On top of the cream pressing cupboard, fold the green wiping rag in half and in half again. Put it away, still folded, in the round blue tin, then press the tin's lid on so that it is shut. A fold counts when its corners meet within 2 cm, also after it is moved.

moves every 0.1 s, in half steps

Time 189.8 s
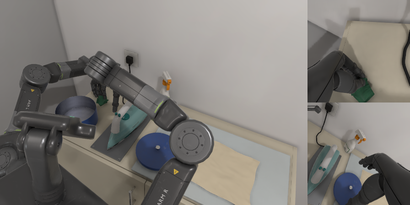C543 R479633397500600500558500582096t515488623i521606624m504606625r487607622l472604602e525600326 L437706485515592464536461415000t515463625i521449626m504450625r488453622l473451610e389633421

L500496500506500503500t501490497i499506498m500500499r500498500l499498500
L499494501514500506500t501499498i500496500m500493500r499489501l498490501
L499494501518500507500t501509499i500486500m500489500r499481500l498482501
L499496501520500509500t501513500i500482500m500485501r500484500l500483500
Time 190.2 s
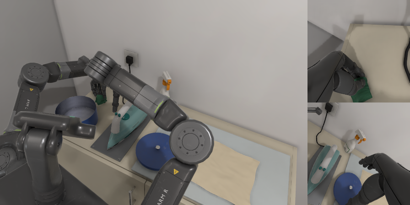C543 R479633397500600500558500582096t515488623i521606624m504606625r487607622l472604602e525600326 L437706486512595472537469412008t515466624i521444627m504442625r487440622l471439611e389631420

L499496501520500509500t500513500m500487500r501492499
L499496501520500509500t500507500i500487499m500491500r501493499l501494499
L497496503518500507500i500490499l501495499
L497496503518500507500
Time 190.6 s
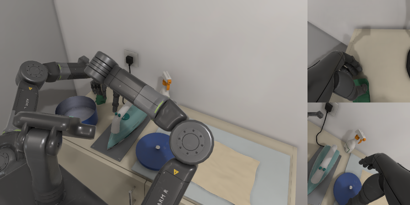C543 R479633397500600500558500582096t515488623i521606624m504606625r487607622l472604602e525600326 L436706487507598484538482409031t515476624i521428625m504431625r488431621l472429609e388628419

L499496501518500507500i500498500
L499494501518500507500i500503501
L499496501518500507500i500504501
L500496503518500507500e501498499
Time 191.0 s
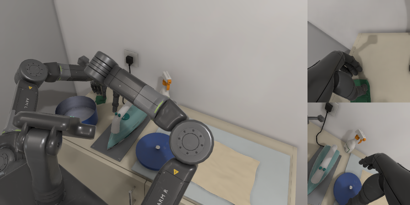C543 R479633397500600500558500582096t515488623i521606624m504606625r487607622l472604602e525600326 L436706488502600496539495408031t515476624i521430626m504431625r488430621l472428609e389626418

L500496500513500504500
hold
hold
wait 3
L501494499
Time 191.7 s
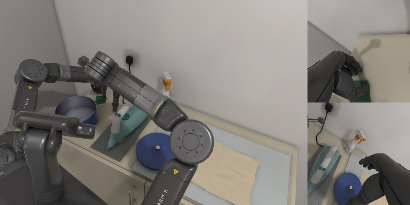C543 R479633397500600500558500582096t515488623i521606624m504606625r487607622l472604602e525600326 L436706489501600499539499408030t515476624i521430626m504431625r488430621l472428609e389626418

hold
hold
hold
L500494497
L500492497
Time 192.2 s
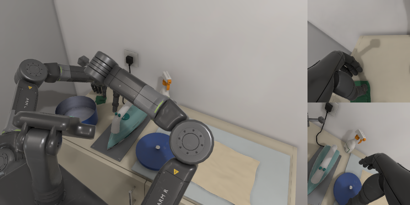C543 R479633397500600500558500582096t515488623i521606624m504606625r487607622l472604602e525600326 L436705489501600499539499408030t515476624i521430626m504431625r488430621l472428609e389626418

L500488497
L500484497
L500480497
L500476497
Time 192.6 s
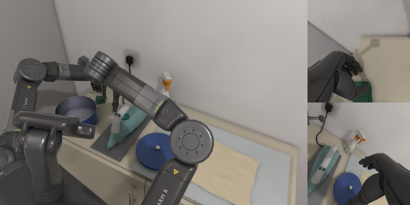C543 R479633397500600500558500582096t515488623i521606624m504606625r487607622l472604602e525600326 L436703489501600500539499408030t515476624i521430626m504431625r488430621l472428609e388625418

L500472497
L499466496
L492462494
L483462488
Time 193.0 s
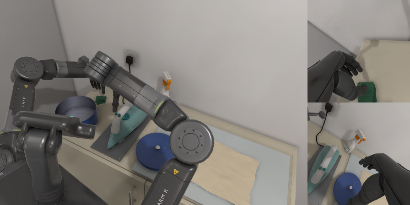C543 R479633397500600500558500582096t515488623i521606624m504606625r487607622l472604602e525600326 L435697488501600500539499408030t515476624i521430626m504431625r488430621l472428609e387622417

L476466487
L476474487
L486484491
hold
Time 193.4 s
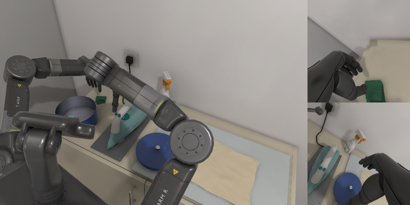C543 R479633397500600500558500582096t515488623i521606624m504606625r487607622l472604602e525600326 L431693487501600500539499408030t515476624i521430626m504431625r488430621l472428609e382620415

hold
hold
hold
L502502493501500501500t500506500i500494500m500494500r500494500l500494500
L503506492t500511500i500489500m500488500r500488500l501492500
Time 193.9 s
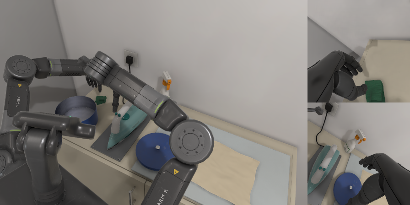C543 R479633397500600500558500582096t515488623i521606624m504606625r487607622l472604602e525600326 L431693487501600500539499408032t515477624i521429626m504430625r488429621l472427609e382620415

L507510490t500514500i500486500m500486500r500487500l501490500
L507512490r500490500
L507512490l500496500
L506510492l500497500
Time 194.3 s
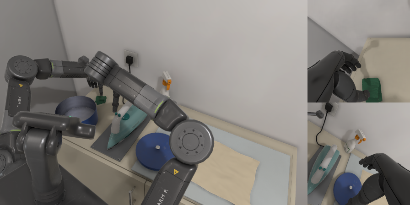C543 R479633397500600500558500582096t515488623i521606624m504606625r487607622l472604602e525600326 L432696485500600500539500408059t515490624i521416626m504416625r488416621l473417609e383620415

L504504493l499497500
Ll499497500
hold
L500498497l500499500
L500506497
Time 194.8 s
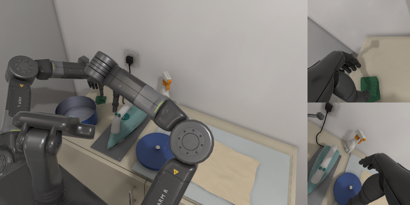C543 R479633397500600500558500582096t515488623i521606624m504606625r487607622l472604602e525600326 L433697485500600500539500408060t515491624i521416626m504416625r488415621l472413609e383621415

L500514497
L500518497
L501518499501500501500
L501514499
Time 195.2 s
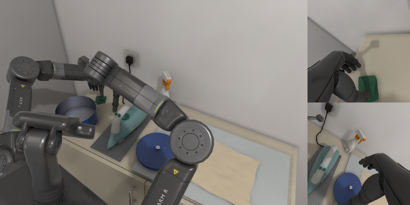C543 R479633397500600500558500582096t515488623i521606624m504606625r487607622l472604602e525600326 L433700485500600500539500408060t515491624i521416626m504416625r488415621l472413609e384622416

L500512497
L500510497
L500512497
L500512497
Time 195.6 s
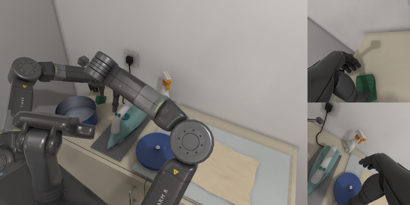C543 R479633397500600500558500582096t515488623i521606624m504606625r487607622l472604602e525600326 L433703485499600500539501408060t515491624i521416626m504416625r488415621l472413609e385623417

L500512497
L500512497
L500510497
L500506497
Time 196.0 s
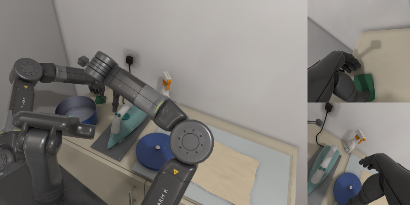C543 R479633397500600500558500582096t515488623i521606624m504606625r487607622l472604602e525600326 L433706485500600500539500408060t515491624i521416626m504416625r488415621l472413609e385624417

hold
hold
hold
L500492497t500498500i500502500m500502500r500502500l500502500
L500488497t500494500m500501500r500506500l500506500
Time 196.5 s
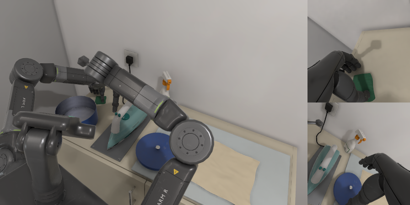C543 R479633397500600500558500582096t515488623i521606624m504606625r487607622l472604602e525600326 L433706485499600500539501408058t515490624i521416626m504416625r488416621l472414609e385624417

L500482497t500498500m500502500r500502500l500502500
L500478497t500493500i500503500m500502500r500505500l500504500
L501472499t500501500i500501500m500501500r500498500l500498500
L500466497500502500500t500502500
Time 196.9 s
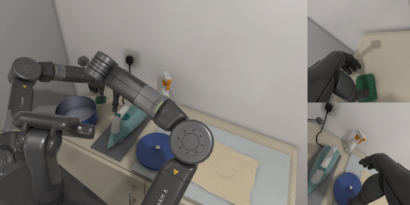C543 R479633397500600500558500582096t515488623i521606624m504606625r487607622l472604602e525600326 L433702485499600500539501408052t515486624i521419626m504418625r488419621l472417609e385623417

L499462496500506500500i500499500
L494464491500512500500
L493472490500522500500
L495480489500530500500
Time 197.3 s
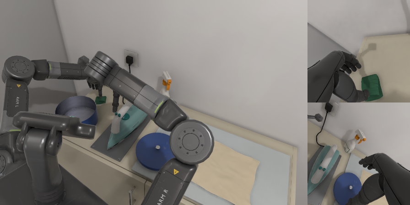C543 R479633397500600500558500582096t515488623i521606624m504606625r487607622l472604602e525600326 L432697484499600500529500404055t515489624i521418626m504418625r488417621l472415609e381620415

L495484489500534500500
L493486487500534500500
L492488489500530500500
L494490491500522500500
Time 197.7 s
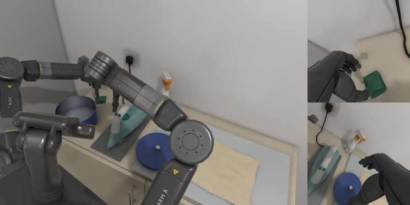C543 R479633397500600500558500582096t515488623i521606624m504606625r487607622l472604602e525600326 L431695482500600500509500400055t515489624i521418626m504418625r488417621l472415609e372621412

L497492494500512500500
hold
hold
hold
L500508497
